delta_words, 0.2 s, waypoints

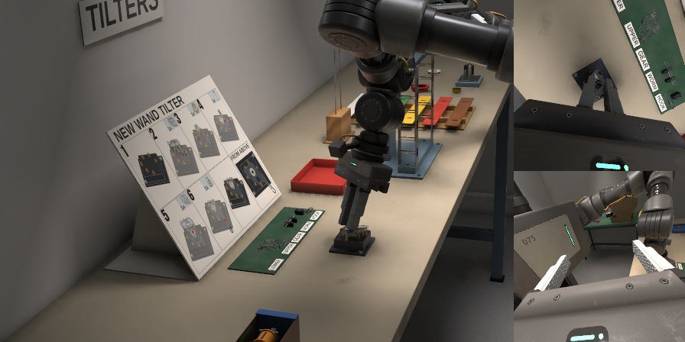R 365 318 1673, 7 7 -99, -100 0 -7, 110. L 134 622 1456, -30 94 -15, -45 0 89, 16. Base. Camera 672, -2 33 94, 100 6 0

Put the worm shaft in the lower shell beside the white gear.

R right 0 L up 4 near 1 open 7 B500500500
